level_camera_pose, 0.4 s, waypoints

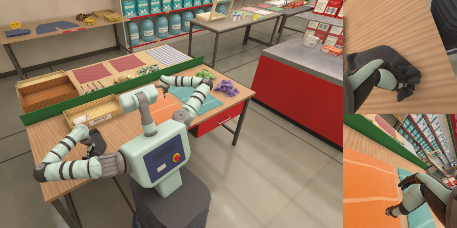R -46 912 1334, 0 100 0, 9 0 100, 59, tips 13 3 104, 18 75 106, 3 75 106. L -509 1025 813, -20 81 -55, -29 -58 -76, 0, tips 13 -34 105, 18 -43 106, 2 -39 104. Base. Camera 1814, 0 64 77, 100 0 0
R488728584500600500509500600059t500500500i500500500m500500500 L373756453480581445471442424000t500500500i500500500m500500500 B500500500

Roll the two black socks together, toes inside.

R488728584500600500509500600060 L373758455477578442472437427000t504467482i497522488m502508495
